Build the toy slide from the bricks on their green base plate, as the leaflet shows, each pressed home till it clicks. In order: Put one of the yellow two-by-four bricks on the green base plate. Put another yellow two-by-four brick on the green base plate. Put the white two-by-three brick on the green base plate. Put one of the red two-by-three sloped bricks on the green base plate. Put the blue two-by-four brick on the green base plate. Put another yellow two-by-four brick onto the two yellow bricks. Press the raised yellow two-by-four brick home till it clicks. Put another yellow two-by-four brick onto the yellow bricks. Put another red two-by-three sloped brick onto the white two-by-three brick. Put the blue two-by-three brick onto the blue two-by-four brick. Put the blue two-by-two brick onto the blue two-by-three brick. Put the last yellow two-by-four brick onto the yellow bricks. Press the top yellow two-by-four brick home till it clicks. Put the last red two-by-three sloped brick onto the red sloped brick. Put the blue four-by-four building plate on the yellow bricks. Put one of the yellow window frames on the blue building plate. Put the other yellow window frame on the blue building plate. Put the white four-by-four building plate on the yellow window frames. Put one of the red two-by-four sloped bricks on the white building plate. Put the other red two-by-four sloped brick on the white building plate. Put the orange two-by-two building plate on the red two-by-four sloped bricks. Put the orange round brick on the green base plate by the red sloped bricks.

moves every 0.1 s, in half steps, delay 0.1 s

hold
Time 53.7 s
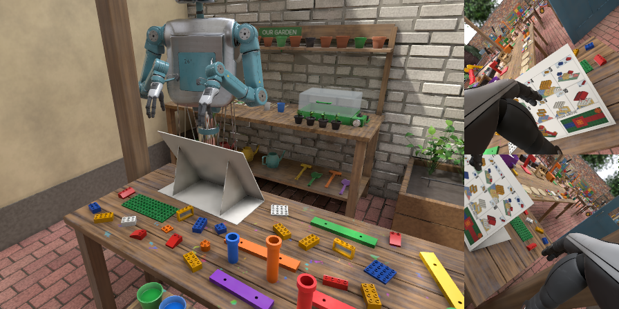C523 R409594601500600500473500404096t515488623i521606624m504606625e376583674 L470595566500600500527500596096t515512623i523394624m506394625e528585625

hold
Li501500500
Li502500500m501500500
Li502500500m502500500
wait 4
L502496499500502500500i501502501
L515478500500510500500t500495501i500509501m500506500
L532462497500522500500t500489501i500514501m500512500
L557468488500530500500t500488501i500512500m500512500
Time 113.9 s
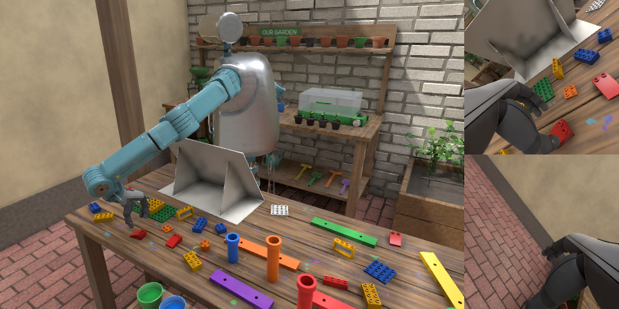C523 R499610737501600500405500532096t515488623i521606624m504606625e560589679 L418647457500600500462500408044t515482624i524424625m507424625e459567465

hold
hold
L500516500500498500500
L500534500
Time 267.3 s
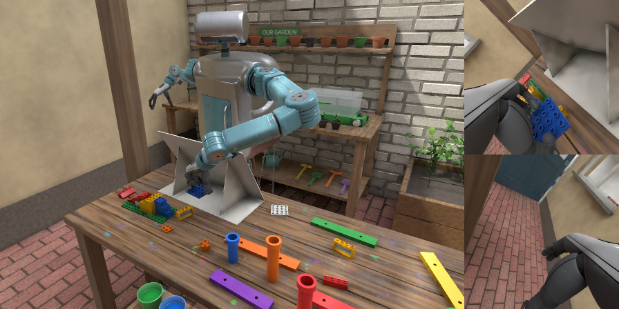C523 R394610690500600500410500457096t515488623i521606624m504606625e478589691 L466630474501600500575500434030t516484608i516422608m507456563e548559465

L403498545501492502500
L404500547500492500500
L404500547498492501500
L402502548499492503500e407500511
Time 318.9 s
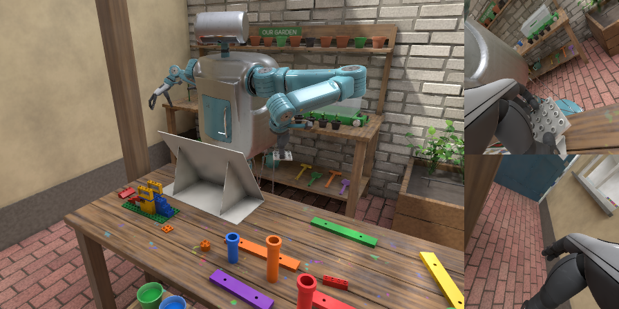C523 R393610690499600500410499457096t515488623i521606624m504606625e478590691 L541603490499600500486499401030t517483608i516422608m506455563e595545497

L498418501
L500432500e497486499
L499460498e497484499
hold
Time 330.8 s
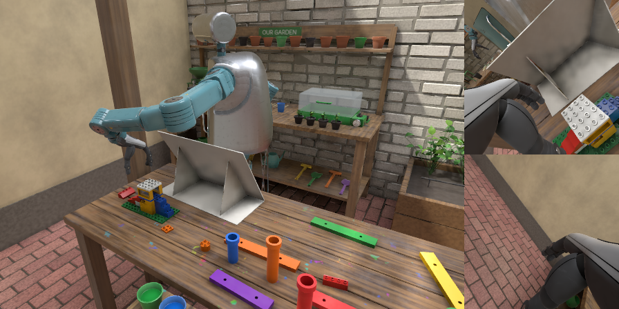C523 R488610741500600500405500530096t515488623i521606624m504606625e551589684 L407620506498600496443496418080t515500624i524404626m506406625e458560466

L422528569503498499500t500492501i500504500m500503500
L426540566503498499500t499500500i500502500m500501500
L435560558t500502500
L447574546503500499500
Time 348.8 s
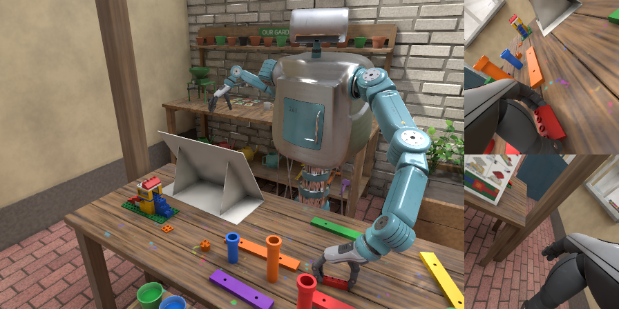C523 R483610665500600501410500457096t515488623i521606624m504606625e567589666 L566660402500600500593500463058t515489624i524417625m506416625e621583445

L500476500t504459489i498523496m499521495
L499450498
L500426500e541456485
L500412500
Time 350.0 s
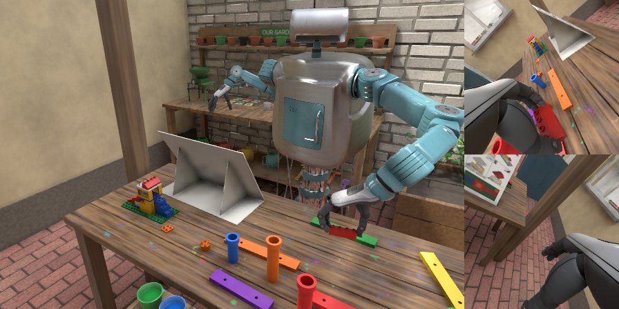C523 R483610665500600501410500457096t515488623i521606624m504606625e568589666 L566616402500600500593500463057t515489625i524417625m506417625e636564440

hold
L500500500
hold
B503498496
B509491487
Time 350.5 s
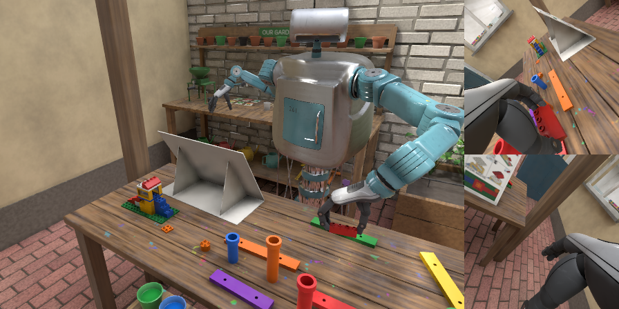C523 R483610665500600501410500457096t515488623i521606624m504606625e568589666 L565616402500600500593500463057t515489625i524417625m506417625e636564440

B518483473
B526474459
B533466448
B539460439
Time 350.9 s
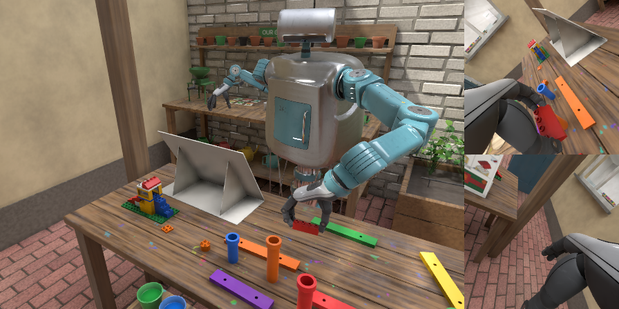C523 R480610676499600501406500466096t515488623i521606624m504606625e565589669 L538616407500600500589500454057t515489625i524417625m506417625e617564438

B542456433
B543454430
B543454431
B541457435
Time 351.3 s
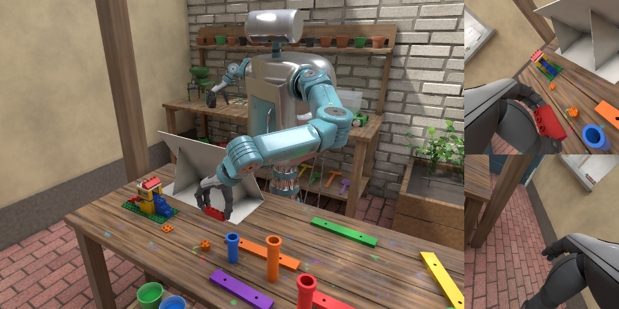C523 R477610701500600501401500485096t515488623i521606624m504606625e560589676 L479616426500600500578500437057t515489625i524417625m506417625e565564440

B537462441
B531468450
B524476462
B515485475
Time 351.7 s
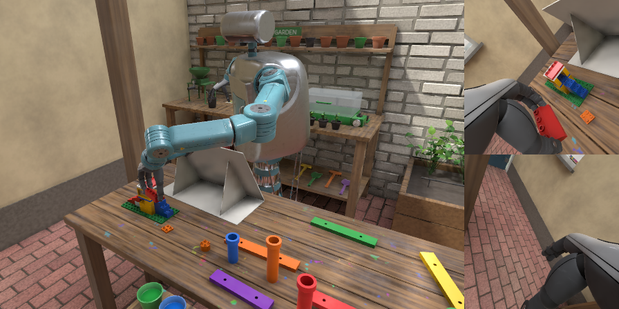C523 R479610722500600500400500502096t515488623i521606624m504606625e556589684 L434616451500600500566500425057t515489625i524417625m506417625e518564451

B506494489
hold
hold
hold
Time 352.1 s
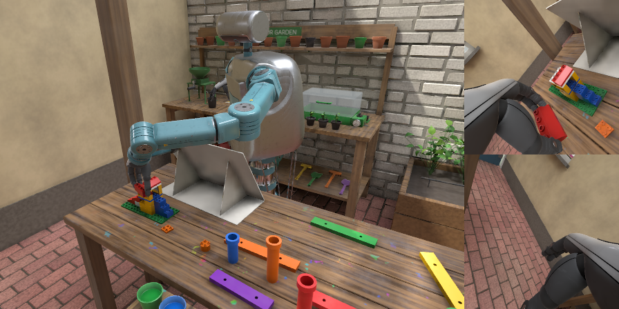C523 R480610726500600501400500505096t515488623i521606624m504606625e555589686 L427616456500600500564500423057t515489625i524417625m506417625e507564455

hold
hold
hold
L499486504500484500500
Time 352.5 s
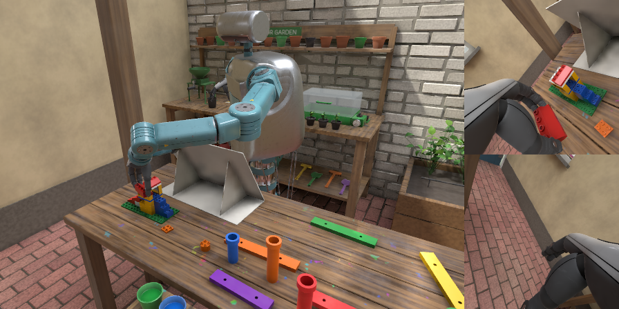C523 R480610726500600501400500505096t515488623i521606624m504606625e555589686 L427616456500600500564500423057t515489625i524417625m506417625e507564455

L497472511500468500500
L496470521500462500500
L493478527500462500500
L491486533501462501500
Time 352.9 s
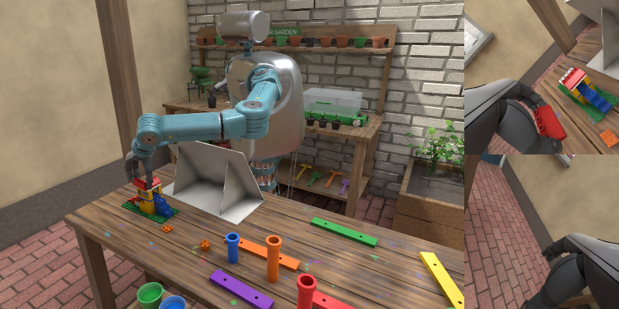C523 R480610726500600501400500505096t515488623i521606624m504606625e555589686 L426611459500600499579499438057t515489625i524417625m506417625e512561453

L491492536501462501500
L492496537501462501500
L491498536500462500500
L491500538500462500500
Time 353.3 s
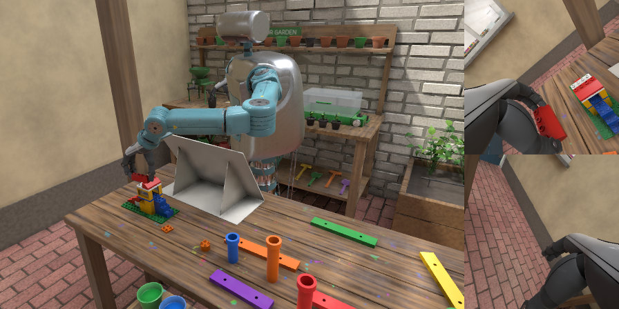C523 R480610726500600501400500505096t515488623i521606624m504606625e555589686 L425610466500600500592500462057t515489625i524417625m506417625e517560452

L491500538501460501500
L491498538501460501500
L489500537503460500500
L489500537501462499500
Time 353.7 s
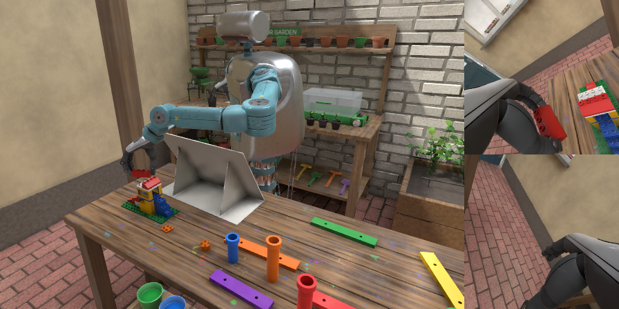C523 R480610726500600501400500505096t515488623i521606624m504606625e555589686 L423609474499600500599500489057t515489625i524417625m506417625e517560452

L491500536500462500500
L491500536500460500500e472500506
L492502537500460500500e462504511
L491500538500462500500
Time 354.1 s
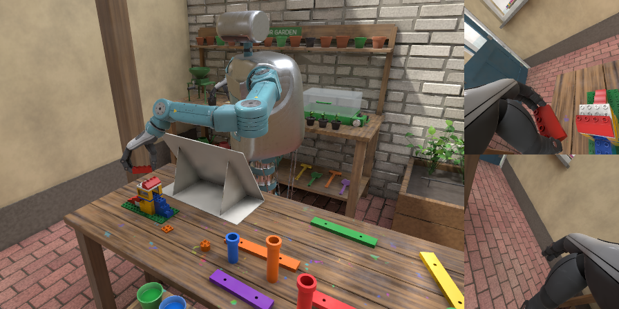C523 R480610726500600501400500505096t515488623i521606624m504606625e555589686 L421610481500600500598500517057t515489625i524417625m506417625e512561453

L491504538500462500500
L491506536500460500500
L491508536500460500500
L491510536500462500500
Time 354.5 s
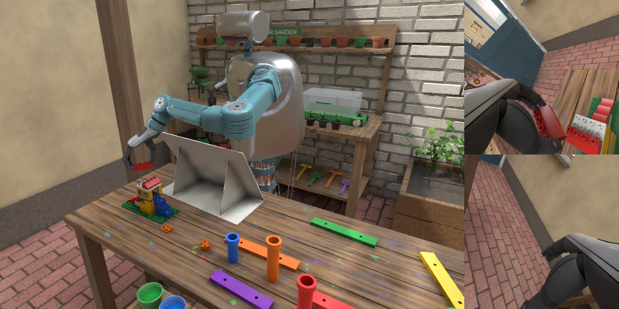C523 R480610726500600501400500505096t515488623i521606624m504606625e555589686 L419610489500600500590500544057t515489625i524417625m506417625e503563457

L492516534500462500500
L494522530500462500500
L493526527500462500500
L495530520500462500500e458516532
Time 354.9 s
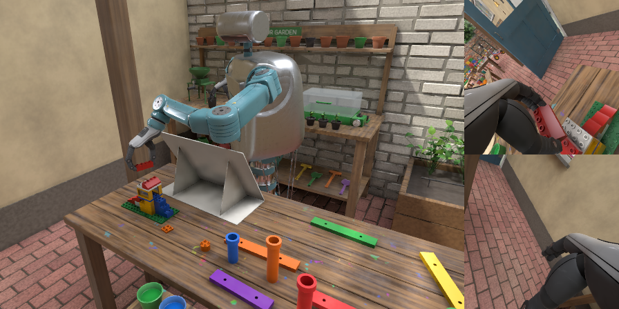C523 R480610726500600501400500505096t515488623i521606624m504606625e555589686 L417614496500600500574500567057t515489625i524417625m506417625e492568463

L496534513500464500500
L499534507500472500500
L500532503500484500500
L500522500500492500500
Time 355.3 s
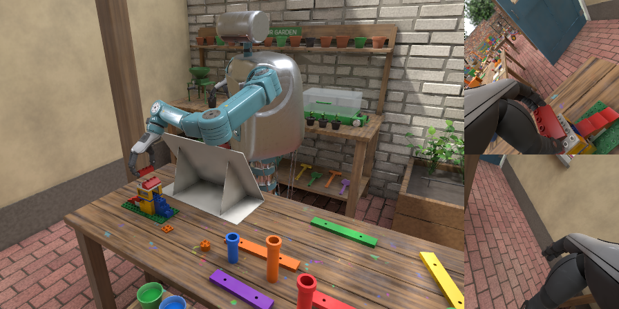C523 R480610726500600501400500505096t515488623i521606624m504606625e555589686 L416621498500600500557500582057t515489625i524417625m506417625e485572469

L500512500
L500506500
L500502500500500500500
hold
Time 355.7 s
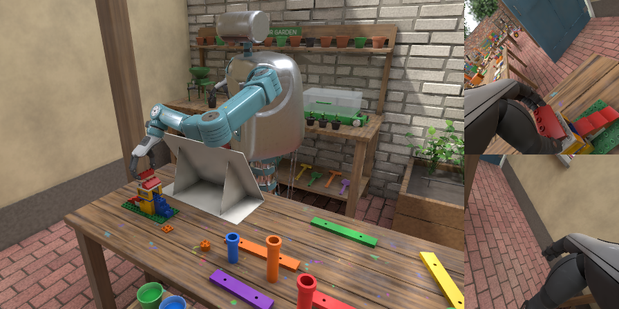C523 R480610726500600501400500505096t515488623i521606624m504606625e555589686 L416623498500600500555500584057t515489625i524417625m506417625e484573470

hold
hold
hold
L501498499
hold
L501500499
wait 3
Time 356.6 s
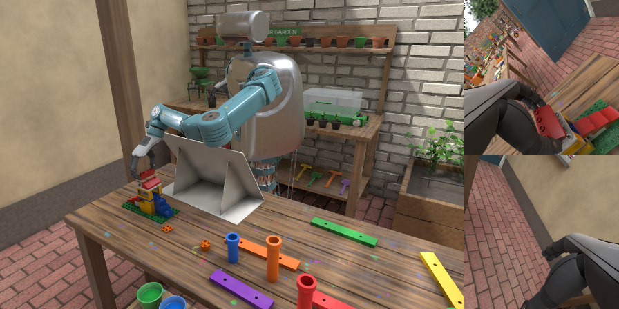C523 R480610726500600501400500505096t515488623i521606624m504606625e555589686 L417623498500600500555500584057t515489625i524417625m506417625e485573470

L497502500501498499500
L494504500
L494512500501500499500
L497518500
L500520500
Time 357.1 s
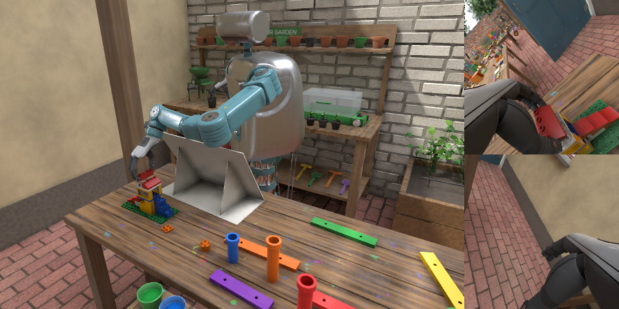C523 R480610726500600501400500505096t515488623i521606624m504606625e555589686 L416624498501600501554499584057t515489625i524417625m506417625e484574470

L500518500
L503516500
L503512500
L501508499
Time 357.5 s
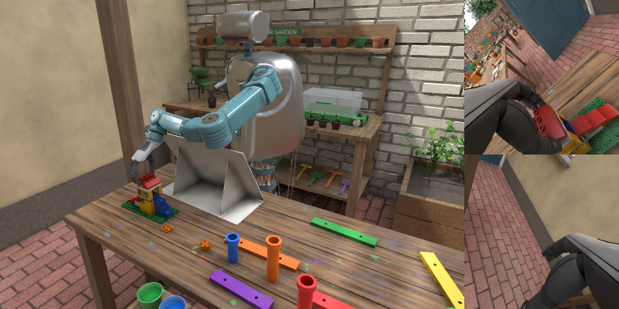C523 R480610726500600501400500505096t515488623i521606624m504606625e555589686 L416628498501600501554499584057t515489625i524417625m506417625e485576471

L500508500
L500506500
hold
hold
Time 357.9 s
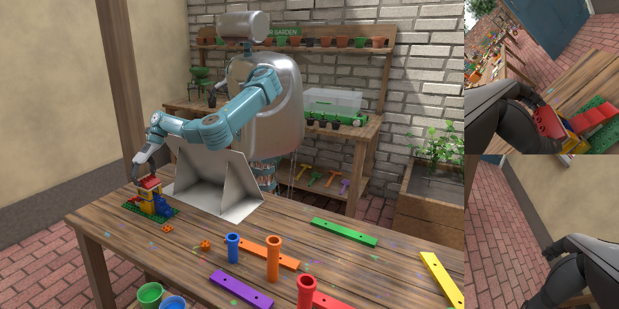C523 R480610726500600501400500505096t515488623i521606624m504606625e555589686 L416630498501600501554499584057t515489625i524417625m506417625e485576471

L497502500
L499502501
L501504501
L501508501
L501514501
L501522501
L501528501
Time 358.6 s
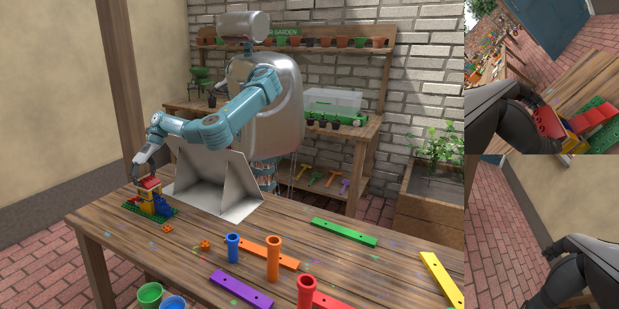C523 R480610726500600501400500505096t515488623i521606624m504606625e555589686 L416630498500600501554499584057t515489624i524417625m506417625e485577471

hold
hold
L503524503498500496500
L504526504
